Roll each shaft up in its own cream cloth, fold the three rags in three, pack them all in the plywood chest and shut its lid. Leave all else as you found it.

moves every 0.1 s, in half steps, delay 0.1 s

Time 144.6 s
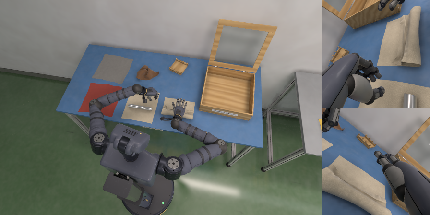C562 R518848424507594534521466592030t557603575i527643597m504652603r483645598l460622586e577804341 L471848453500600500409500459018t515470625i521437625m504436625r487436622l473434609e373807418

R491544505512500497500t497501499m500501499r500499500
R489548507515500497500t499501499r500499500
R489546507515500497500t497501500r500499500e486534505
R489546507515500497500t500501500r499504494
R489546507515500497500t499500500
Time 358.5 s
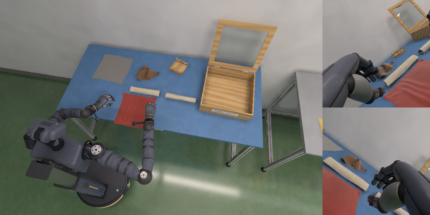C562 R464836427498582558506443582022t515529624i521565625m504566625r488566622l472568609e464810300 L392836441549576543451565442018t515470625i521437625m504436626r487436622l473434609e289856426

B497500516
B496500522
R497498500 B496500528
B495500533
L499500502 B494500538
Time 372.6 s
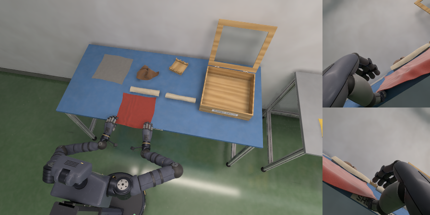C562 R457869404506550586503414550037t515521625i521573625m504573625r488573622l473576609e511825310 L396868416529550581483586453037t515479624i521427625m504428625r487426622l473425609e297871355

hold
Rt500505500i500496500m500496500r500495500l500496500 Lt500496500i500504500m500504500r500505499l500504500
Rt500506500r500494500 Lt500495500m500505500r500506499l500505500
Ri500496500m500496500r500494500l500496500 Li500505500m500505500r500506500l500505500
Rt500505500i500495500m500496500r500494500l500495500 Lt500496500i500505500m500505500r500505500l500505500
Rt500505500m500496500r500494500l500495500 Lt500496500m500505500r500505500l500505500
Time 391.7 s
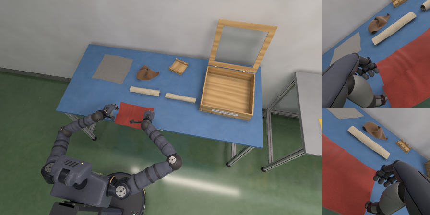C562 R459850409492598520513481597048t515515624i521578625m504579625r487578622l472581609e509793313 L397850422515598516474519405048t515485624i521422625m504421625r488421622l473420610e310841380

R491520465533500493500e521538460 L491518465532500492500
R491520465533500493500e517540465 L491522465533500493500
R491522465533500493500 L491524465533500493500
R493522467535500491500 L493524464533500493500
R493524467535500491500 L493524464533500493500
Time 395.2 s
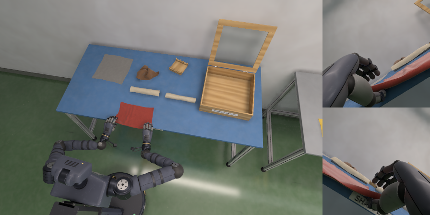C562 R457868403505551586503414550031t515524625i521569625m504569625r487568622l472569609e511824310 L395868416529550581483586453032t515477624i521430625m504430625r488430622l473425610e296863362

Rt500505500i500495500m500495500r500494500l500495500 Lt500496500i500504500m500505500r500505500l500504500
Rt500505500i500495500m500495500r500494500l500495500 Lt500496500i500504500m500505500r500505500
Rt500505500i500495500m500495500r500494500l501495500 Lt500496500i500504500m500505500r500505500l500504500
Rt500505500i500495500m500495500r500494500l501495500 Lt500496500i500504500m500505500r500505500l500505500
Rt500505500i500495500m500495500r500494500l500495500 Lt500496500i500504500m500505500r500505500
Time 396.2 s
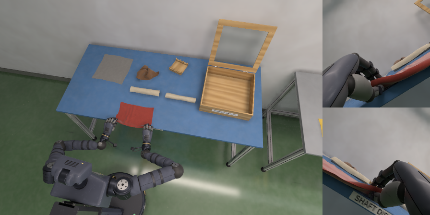C562 R457868403505551586503414550001t515538625i521555626m504554626r487550622l472555609e511824310 L395868416529550581483586453006t515464625i521442625m504446625r488447622l472439610e296863362

Rt500507499i500494499m500494499l500495500 Lt500495500i500504500m500505500r500506500l500506500
Rt500507499i500493498m500496499l500495500 Lt500495500i500505500m500505500l500506499
Rt501512496i499492497m500496498 Lt500494500i500505500m500505500l500506499
Rt501519493i499489496m501495497 Lt500493500i500505500l500506500
Rt502523491i498486495m501493496 Lt500492499i500506499
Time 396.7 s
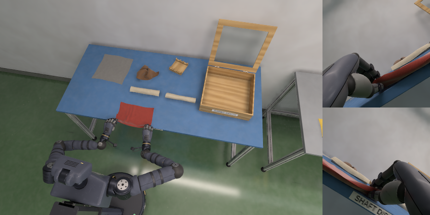C562 R457868403505551586503414550000t515539626i522554626m504552626r487547622l472549609e511824310 L395868416529550581483586453000t515461626i521446626m504451627r488453622l472449609e296863362

Lt500495498
Lt501487496i499508497m501505497
Lt501480494i499511496m501506497
Lt502474491i499513495m501507496
hold
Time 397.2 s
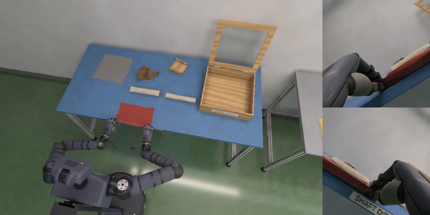C562 R457868403505551586503414550000t515540625i521553626m504552626r487547622l472549609e511824310 L395868416529550581483586453000t515460626i522447626m504451627r488453622l472451610e296863362

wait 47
R500498497 L500498497
R497490488497500500500 L497490488497500500500
R496482476494500501500 L493482477493498499500e495494504
R495478471493500502500 L492478471492498501500
R495478471490500503500 L492478471492500504500
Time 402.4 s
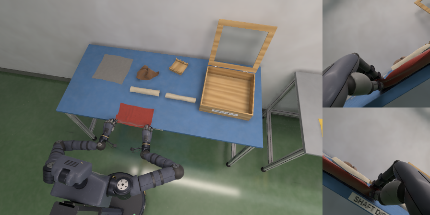C562 R457865399505553585504415553000t515540625i521553626m504552626r487547622l472549609e513822306 L394865412528553580483585450000t516459626i523447627m504451627r488453622l472451610e295862362

R494476472490500503500 L492476474490500503500
R494472475489500501500e510474475 L494474475488500503500
R496470479485500503500 L496470479485500503500
R496468482482500504500 L496468482482500504500
R495466484481500505500 L496466482482500504500
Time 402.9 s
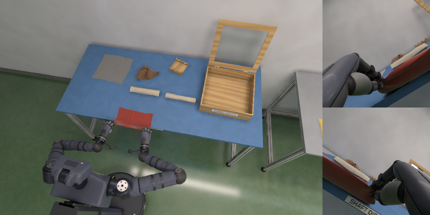C562 R455858392504563578506422563000t515540625i521553626m504552626r487547622l472549609e515816298 L393859405527563573481578440000t516459626i523447627m504451627r488453622l472451610e295860364

R497468485482500504500 L497468485482500504500e512484520
R497480490490500503500 L497480490
hold
L500500500499500502500
hold
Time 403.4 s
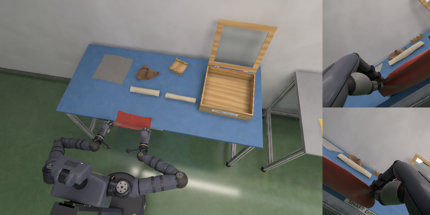C562 R455853389502570571508429570000t515540625i521553626m504552626r487547622l472549609e516813295 L392854402526570566479571433000t516459626i523447627m504451627r488453622l472451610e297858367

hold
hold
R499500494498500499500 L498500493
R499500489497500500500 L497500485498500499500
R497498485 L496498482497500500500
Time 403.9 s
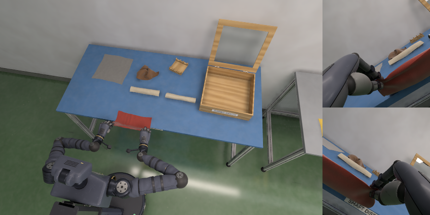C562 R454854388502571570508430571000t515540625i521553626m504552626r487547622l472549609e516813294 L392854401526571566479570432000t516459626i523447627m504451627r488453622l472451610e297859366

R497496488497500500500 L496498482
R498498493
hold
hold
hold
R505492514488500503500 L502492514488500503500
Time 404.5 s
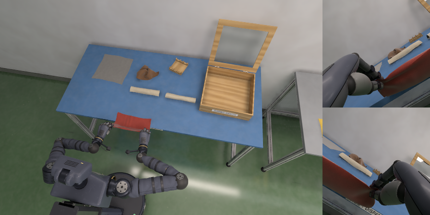C562 R454853386502572569508431572000t515540625i521553626m504552626r487547622l472549609e516813293 L392853398525572565479570432000t516459626i523447627m504451627r488453622l472451610e298859366

R508486526475500506500 L506484528475500506500
R507482531471500508500 L507480533469500507500e521468532
R507482531469500507500 L507482533469500507500e521466529
R505482529471498505500 L507482533469500507500e522470524
R506486528471500505500 L505486532469500507500e523474523
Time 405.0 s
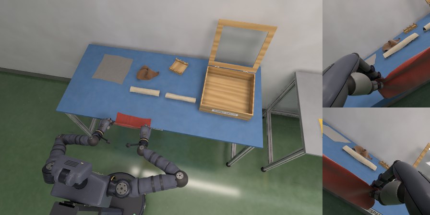C562 R455850393498586551511450586000t515540625i521553626m504552626r487547622l472549609e515805297 L393850405521586546476550417000t516459626i523447627m504451627r488453622l472451610e303852373

R506494528469500507500 L505494529472500506500e521478519
R506500528471500508500 L506500528472500506500e521480516
R506502528471500508500e487466536 L506502528469500507500
R505504526469500507500e485464539 L506504528469500507500
R506504528469500507500 L505504529472500506500
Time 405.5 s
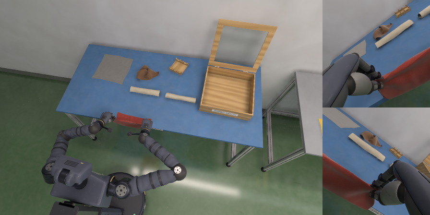C562 R457850400493597525512476596000t515540625i521553626m504552626r487547622l472549609e512796307 L394850412516597520474523406000t516459626i523447627m504451627r488453622l472451610e309846378

R506506528469500507500 L506506528472500506500
R506506528471500508500 L506506528471500505500
R508506526472502506500 L506506528469500507500
R506512528471502505500 L505510529471500508500
R506518528469500507500 L505518529472500506500
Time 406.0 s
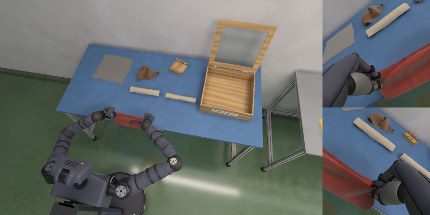C562 R458852406487599497514505599000t515540625i521553626m504552626r487547622l472549609e506792319 L396852419510599492473495404000t516458626i523446627m504451627r488453622l472451610e317842381

R506526528471500508500 L505526529472500506500
R506530528472500506500 L506528528472500506500
R508530529474500505500e467508555 L506530528472500506500
R507530531474500505500e461510556 L506530528472498506500e529474508
R505530529472500506500e460518558 L506530528472498506500e527464511
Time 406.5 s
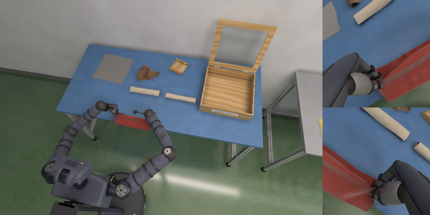C562 R460858412482595473512530595000t515540625i521553626m504552626r487547622l472549609e500793330 L397858425505594467474470408000t516458626i523446627m504451627r488453622l472451610e324839383

R505528526475500506500e460524555 L506528528476500504500
R503518515485500503500e473514535 L502516517486500502500
L500504503496500502500
L498498499
hold
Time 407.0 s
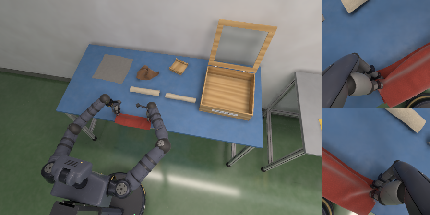C562 R460864417479587456511547588000t515540625i521553626m504552626r487547622l472549609e492797341 L398863430502587451476453415000t516458626i523446627m504451627r488453622l472451610e331833384

hold
hold
hold
R499504492496500502500 L498504493497500500500
R498510486493500502500 L499510489494500501500e496498502
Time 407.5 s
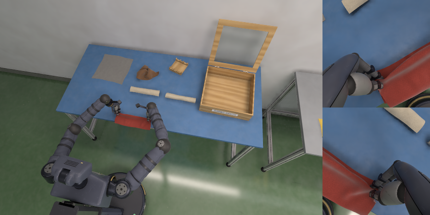C562 R460864417479587456511547588000t515540625i521553626m504552626r487547622l472549609e492797341 L398864430502587451476453415000t516458626i523446627m504451627r488453622l472451610e330833384

R497508490494500501500 L498508493494500501500
L498502499
hold
hold
R500500500
